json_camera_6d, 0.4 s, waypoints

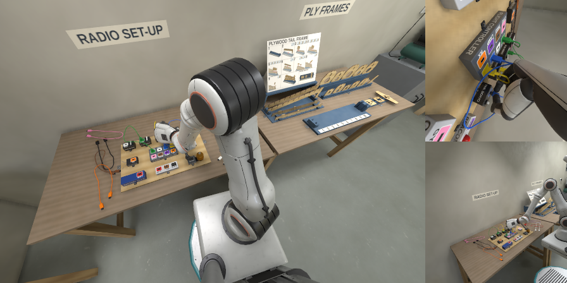R -253 -72 862, -1 -42 91, -99 11 4, 0, tips 19 50 157, 27 76 157, 9 64 89, -14 62 79, -31 60 72. Base. Camera 714, 0 -58 -81
{"arm": {"position": [-0.253, -0.072, 0.862], "rotation": [0.116, 0.900, 0.420, -0.993, 0.108, 0.043], "gripper": 0.000, "thumb": [0.019, 0.050, 0.157], "index": [0.027, 0.076, 0.157], "middle": [0.009, 0.064, 0.089], "ring": [-0.014, 0.062, 0.079], "little": [-0.031, 0.060, 0.072]}, "base": [0.000, 0.000, 0.000]}

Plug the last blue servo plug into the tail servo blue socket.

{"arm": {"position": [-0.253, -0.071, 0.864], "rotation": [-0.011, 0.919, 0.393, -0.972, -0.102, 0.210], "gripper": 0.000, "thumb": [0.028, 0.079, 0.140], "index": [0.031, 0.053, 0.142], "middle": [0.009, 0.064, 0.088], "ring": [-0.014, 0.062, 0.079], "little": [-0.031, 0.060, 0.072]}, "base": [0.000, 0.000, 0.000]}
